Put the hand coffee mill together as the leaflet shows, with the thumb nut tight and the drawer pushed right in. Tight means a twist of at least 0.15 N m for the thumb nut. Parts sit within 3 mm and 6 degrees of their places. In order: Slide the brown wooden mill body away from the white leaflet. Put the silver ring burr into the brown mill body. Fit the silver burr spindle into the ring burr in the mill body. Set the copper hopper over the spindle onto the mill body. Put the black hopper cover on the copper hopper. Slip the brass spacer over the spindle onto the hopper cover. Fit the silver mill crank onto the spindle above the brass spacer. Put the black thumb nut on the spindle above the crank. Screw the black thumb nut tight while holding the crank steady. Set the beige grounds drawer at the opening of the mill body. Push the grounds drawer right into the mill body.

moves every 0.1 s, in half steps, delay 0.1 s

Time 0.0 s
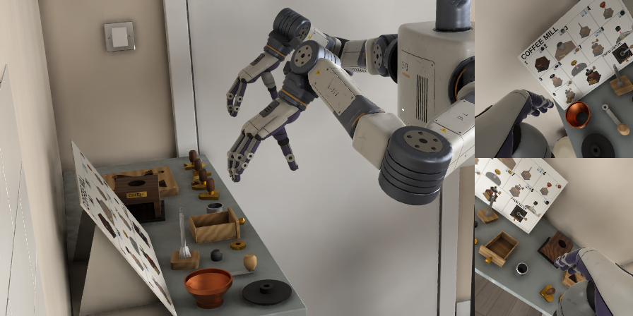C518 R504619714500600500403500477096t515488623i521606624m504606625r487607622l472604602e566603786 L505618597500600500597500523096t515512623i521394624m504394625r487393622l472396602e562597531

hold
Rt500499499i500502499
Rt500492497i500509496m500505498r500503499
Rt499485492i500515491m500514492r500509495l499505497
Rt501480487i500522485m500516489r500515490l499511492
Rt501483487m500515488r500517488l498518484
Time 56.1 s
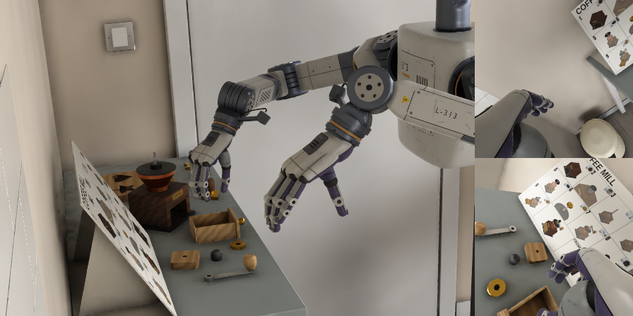C518 R480656661500600500431500428045t515517624i524577626m507577625r490540566l479539559e526615755 L520616534500600500597500523096t515512623i521394624m504394625r487393622l472396602e619591511

R544558457500494500500
R531548469500494500500
R516528485
hold
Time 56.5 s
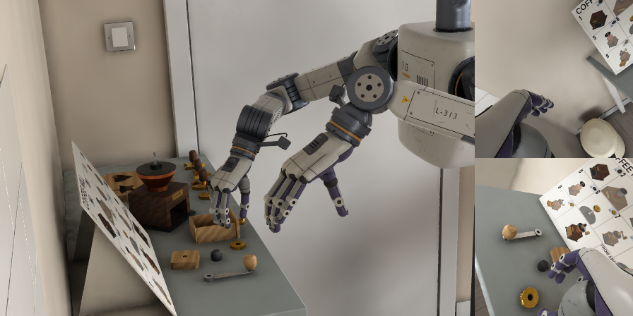C518 R489667652500600500434500425045t515517624i524577626m507577625r490540566l479539559e526621751 L520616534500600500597500523096t515512623i521394624m504394625r487393622l472396602e619591511

R500500500
hold
R500502500
R500518500
R500534500e504508499
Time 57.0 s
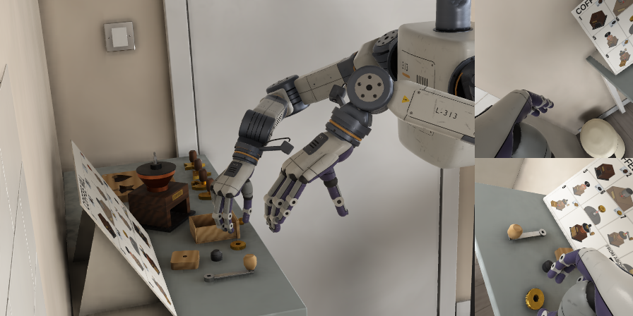C518 R489668652499600500434499425045t515517624i524577626m507577625r490540566l479539559e527622751 L520616534500600500597500523096t515512623i521394624m504394625r487393622l472396602e619591511

R500542500e504510499
R500542500
R500538500
R500530500
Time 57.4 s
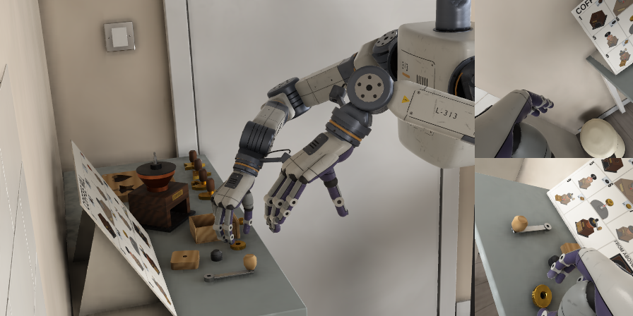C518 R489677652500600500434500425045t515517624i524577626m507577625r490540566l479539559e528624751 L520616534500600500597500523096t515512623i521394624m504394625r487393622l472396602e619591511

R500518500
hold
hold
Rt500505500i500494500m500495500
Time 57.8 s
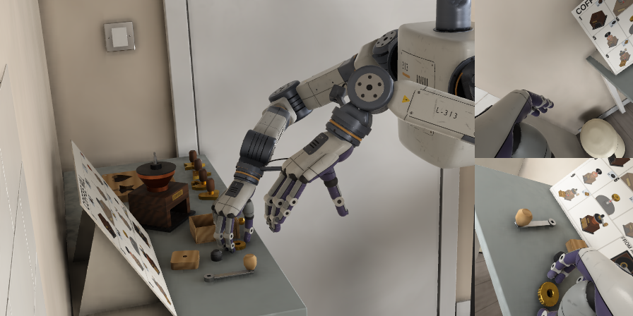C518 R489680652500600500434499425045t515517624i524577626m507577625r490540566l479539559e528625750 L520616534500600500597500523096t515512623i521394624m504394625r487393622l472396602e619590511

R500504500500498500500
Rm500495500
R500504503501502499500t500504500i500494500m500495500
R499504501t500505500i500494500m500495500
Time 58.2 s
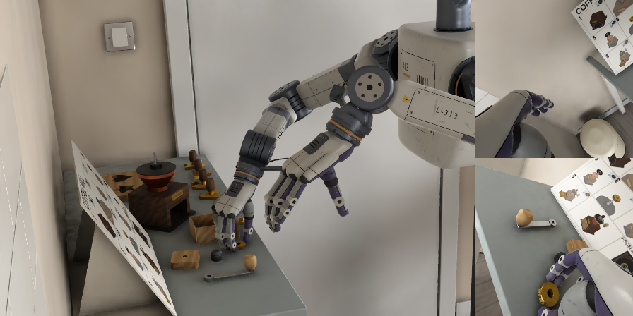C518 R489680652500600500434500425036t515520624i524571626m506571625r490540566l479539559e528625750 L520616534500600500597500523096t515512623i521394624m504394625r487393622l472396602e619590511

Ri499494500m500495500
R501504501500500500500t500504500i499493499m500495500
Rt500499500i499493499m499500500
Rt500502500i500498500m500499500
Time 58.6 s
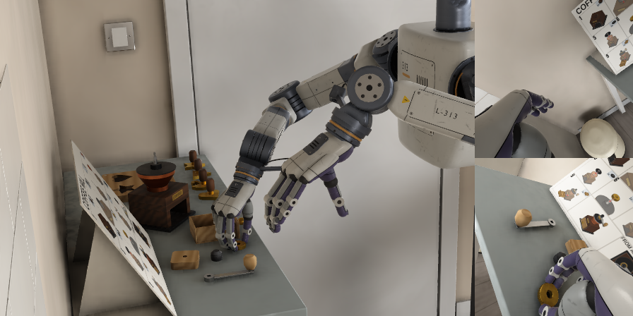C518 R489680652500600500434499425028t515523625i524566626m506567626r490540566l479539559e528625750 L520616534500600500597500523096t515512623i521394624m504394625r487393622l472396602e619591511

R500500503t501506499i500497499m500497499r500500499l500500499
R499492501t501512498i499496499m500495499r500500497l500500497
R499478501t501513497i499494498m500495498l501500497
R494448505r500500497
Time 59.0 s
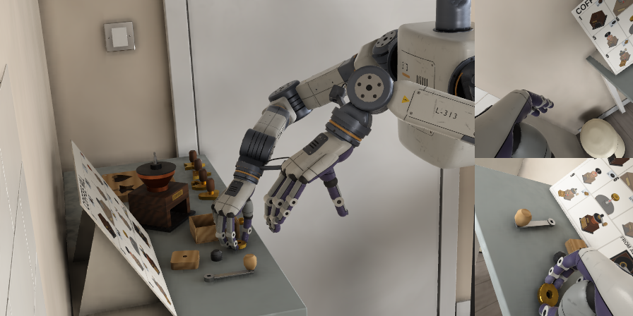C518 R489678652500600500434500425027t515524624i524566626m506567625r490540564l479539557e528625751 L520616534500600500597500523096t515512623i521394624m504394625r487393622l472396602e619591511

R487420512t501513497i499492498m500494498r500500497l501501497
R473404524500502500500
R463404537r500500497
R450408549r500500497l500500498
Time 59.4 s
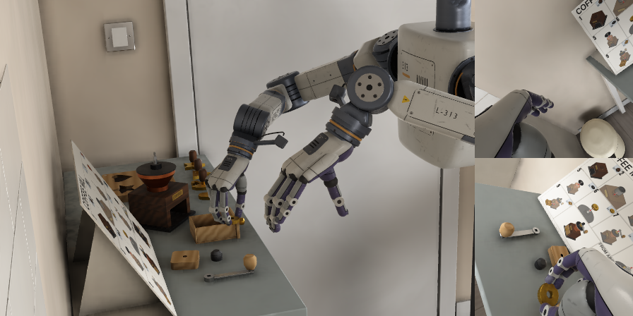C518 R484660657500600500433500426026t514524624i524565626m506566625r490540560l479540554e526616754 L520616534500600500597500523096t515512623i521394624m504394625r487393622l472396602e619591511

R442418556500502500500e502446528
R436424561
R432430565t502512497r500501498l500501498
R430438569500502500500
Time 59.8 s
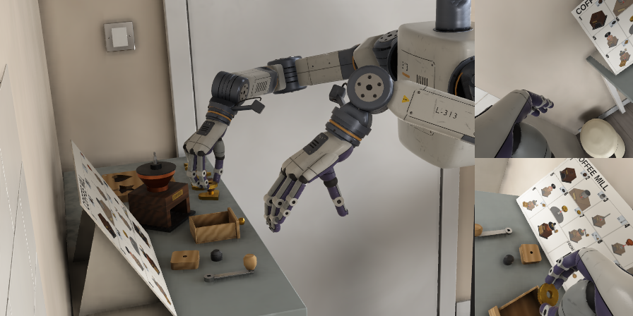C518 R471644670500600500432500426026t514524624i524565626m506566625r490540558l479540552e527606760 L520616534500600500597500523096t515512623i521394624m504394625r487393622l472396602e619590511

R428444572
R425450572500502500500i499493498r499501499l500501499
R423456573
R420462576500502500500
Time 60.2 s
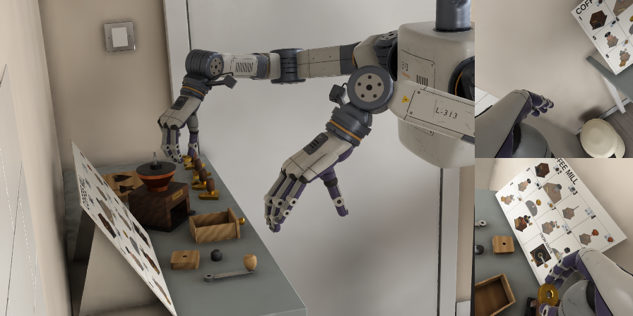C518 R455633685500600500431500427026t515524624i524565626m506566625r490542556l478542551e527602761 L520616534500600500597500523096t515512623i521394624m504394625r487393622l472396602e619590511

R425468575r500502499
R435484565
R450498549501502501500
R472504526
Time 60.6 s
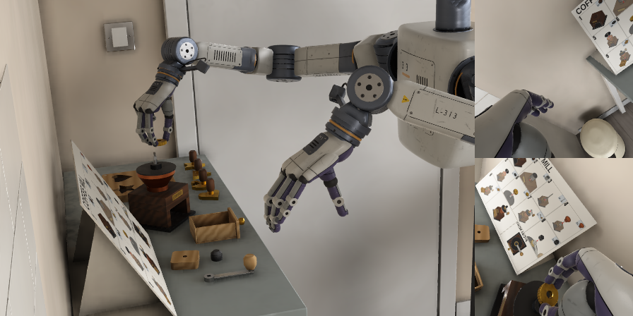C518 R441629698500600500431500428026t515524624i524565626m506566625r490543556l478542550e524600758 L520616534500600500597500523096t515512623i521394624m504394625r487393622l472396602e619590511

R490502509
R500500500
hold
hold
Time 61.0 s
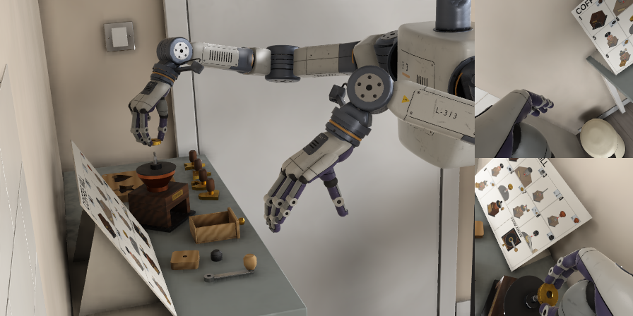C518 R440629699499600500430500428026t515524624i524565626m506566625r490543556l478542550e524600758 L520616534500600500597500523096t515512623i521394624m504394625r487393622l472396602e619590511

hold
R500516500
R499530499500500503500
R499534499501500504500
R499528499e505502506
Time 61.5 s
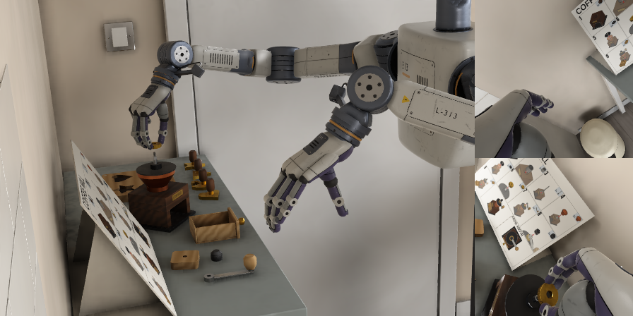C518 R440633699498600500430499428026t515524624i524565626m506566625r490543556l478542550e525602759 L520616534500600500597500523096t515512623i521394624m504394625r487393622l472396602e619590511

R500528500e504502504
R500526500
R501528499
R500526500
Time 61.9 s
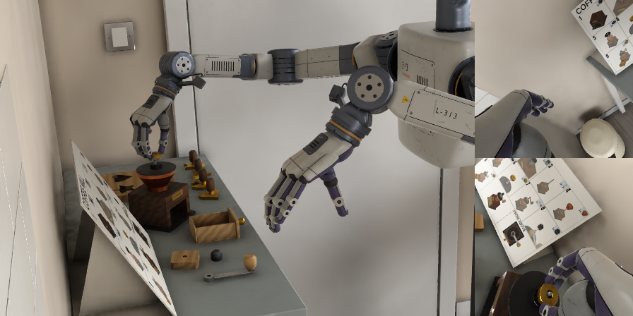C518 R440639699498600501430499428026t515524624i524565626m506566625r490543556l478542550e526603759 L520616534500600500597500523096t515512623i521394624m504394625r487393622l472396602e619590511

R500516500
hold
hold
R500498500500498500500t502510499i499495499m500496499
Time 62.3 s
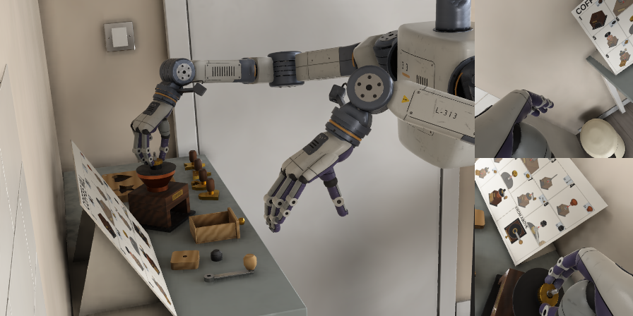C518 R440642699498600501430499428026t515524624i524565626m506566625r490543556l478542550e526604759 L520616534500600500597500523096t515512623i521394624m504394625r487393622l472396602e619590511

Rt501503500i500498500m500498500
Rt500499500i500501500m500501500
R500496500500502500500t500497500i500503500m500503500
R501476499t500495499i500505499m500505499
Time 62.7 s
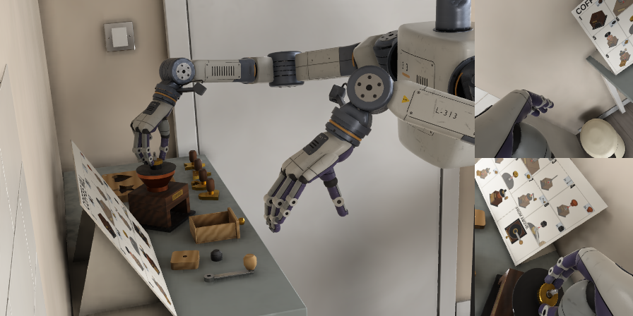C518 R440642699498600501431499428029t515522625i525566626m506567626r490543556l478542550e526604759 L520616534500600500597500523096t515512623i521394624m504394625r487393622l472396602e619590511

R506458492500502500500t500492500i499512500m500510500r500498504l501498502
R524464467500514500500t500496500i499509500m500508500l500498505
R544484438500526500500r500498507l500499504
R554504420500534500500r500500504l500499506
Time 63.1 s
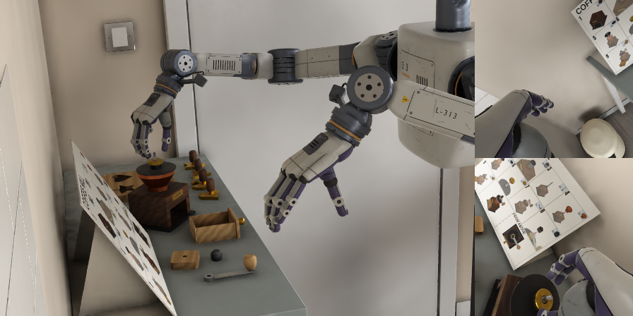C518 R443635695498600501426499433046t515516624i524577626m506577625r490541559l478540554e526602760 L520616534500600500597500523096t515512623i521394624m504394625r487393622l472396602e619591511

R556516416499538499500r500500502
R556524416499540499500r500500502l501499504
R554524420499538499500r500500502
R554526420499538499500r500500502e471514453
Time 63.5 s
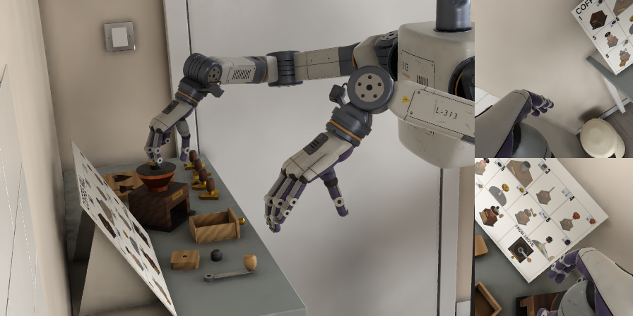C518 R455639678498600501411499455046t515516624i524577626m506577625r490541563l479539559e523605755 L520616534500600500597500523096t515512623i521394624m504394625r487393622l472396602e619591511

R556528419499540499500r500500502
R554528420500540500500
R554532420501538499500r500499501
R553532419500538497500
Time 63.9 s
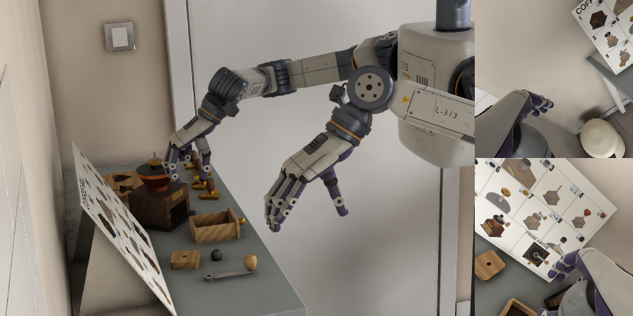C518 R467644661498600501402499482046t515516624i524577626m506577625r490541566l479539560e516610742 L520616534500600500597500523096t515512623i521394624m504394625r487393622l472396602e619590511

R553532419499540499500
R553532422500540500500e476526400
R554534420500540500500
R553532422500538500500
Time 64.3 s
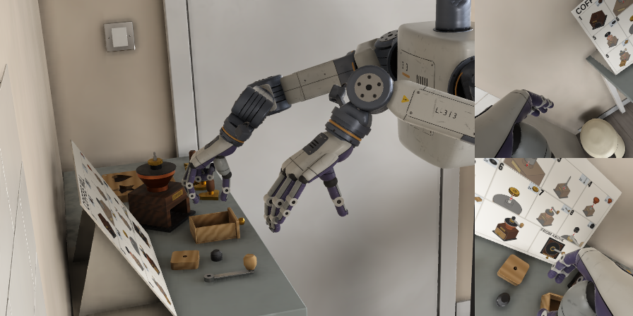C518 R478651644499600500401499511046t515516624i524577626m506577625r490540566l479539560e512616721 L520616534500600500597500523096t515512623i521394624m504394625r487393622l472396602e619590511

R556534422500538497500e499530387
R553534422499538499500e498506391
R553534422500538500500e498486394
R547528433500534500500e500476405
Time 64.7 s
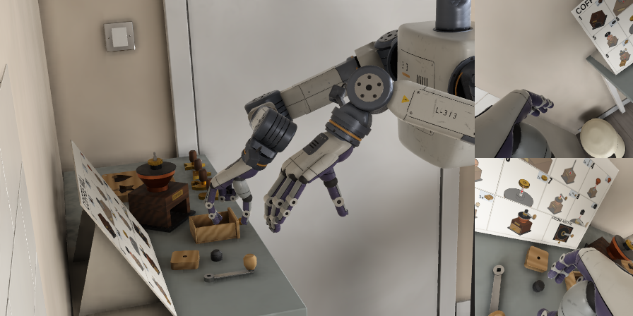C518 R489658628500600500407500538046t515517624i524577626m506577625r490540566l479539560e511619698 L520616534500600500597500523096t515512623i521394624m504394625r487393622l472396602e619591511

R539522445500528500500e503476424
R521514470500516500500e502482455
hold
hold
